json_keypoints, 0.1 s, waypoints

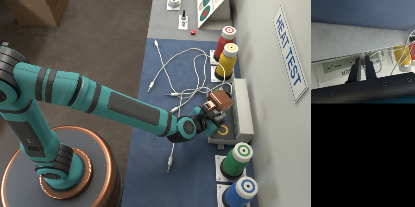R 751 203 65, 69 61 -40, -66 75 0, 12. Camera 581 -337 906, -9 55 -83, 99 15 -1
{"arm": {"points": [668.4, 129.5, 113.1, 761.5, 190.5, 65.5, 740.3, 214.5, 65.5]}}

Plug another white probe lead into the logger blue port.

{"arm": {"points": [669.2, 128.9, 113.4, 767.7, 184.0, 65.7, 734.1, 221.0, 65.3]}}
